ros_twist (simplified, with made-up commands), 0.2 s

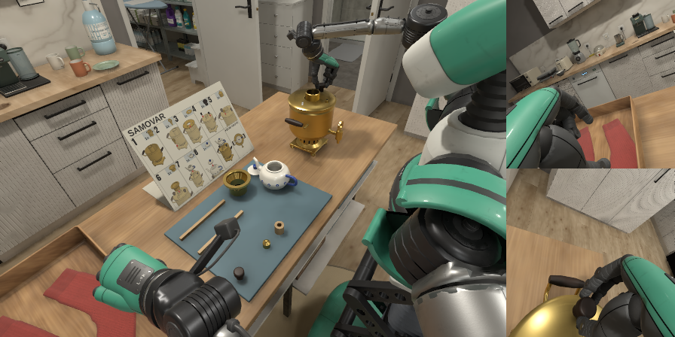R 502 -417 241, 2 0 -100, -46 -89 -1, 19, tips 14 28 124, 24 63 126, 6 63 125, -10 43 55, -22 42 50. L 412 455 279, 49 -10 -86, -85 -25 -46, 32, tips 16 -14 124, 15 -79 126, 6 -44 74, -10 -40 66, -21 -39 60. Base. Camera 95 520 699, 48 -59 -65, -80 -59 -6

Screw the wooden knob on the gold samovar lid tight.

right_twist: {linear: {x: 0.002, y: 0.004, z: 0.003}, angular: {x: -0.01, y: 0.02, z: -1.30}}
right_gripper: {position: 0.004}
right_thumb: {thumb_x: -0.006, thumb_y: -0.039, thumb_z: 0.013}
right_index: {index_x: 0.004, index_y: 0.025, index_z: 0.011}
right_middle: {middle_x: 0.002, middle_y: 0.014, middle_z: 0.007}
right_ring: {ring_x: 0.000, ring_y: 0.000, ring_z: 0.000}
right_little: {little_x: 0.000, little_y: 0.000, little_z: 0.000}
left_twist: {linear: {x: 0.000, y: 0.000, z: 0.000}, angular: {x: 0.00, y: 0.00, z: 0.00}}
left_gripper: {position: 0.032}
left_thumb: {thumb_x: 0.000, thumb_y: 0.000, thumb_z: 0.000}
left_index: {index_x: 0.000, index_y: 0.000, index_z: 0.000}
left_middle: {middle_x: 0.000, middle_y: 0.000, middle_z: 0.000}
left_ring: {ring_x: 0.000, ring_y: 0.000, ring_z: 0.000}
left_little: {little_x: 0.000, little_y: 0.000, little_z: 0.000}
cmd_vel: {linear: {x: 0.000, y: 0.000}, angular: {z: 0.00}}
